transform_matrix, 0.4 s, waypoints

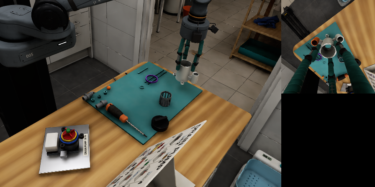R 505 457 131, 0 1 -100, 98 18 0, 56. Base. Camera 883 -309 672, -47 60 -65, 74 67 8
matrix: -0.179 0.984 0.001 0.505 0.984 0.179 0.006 0.457 0.006 0.002 -1.000 0.131; gripper: 0.056
base: 0.000 0.000 0.000

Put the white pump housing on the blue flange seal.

matrix: -0.179 0.984 0.000 0.505 0.984 0.179 0.003 0.457 0.003 0.000 -1.000 0.156; gripper: 0.052
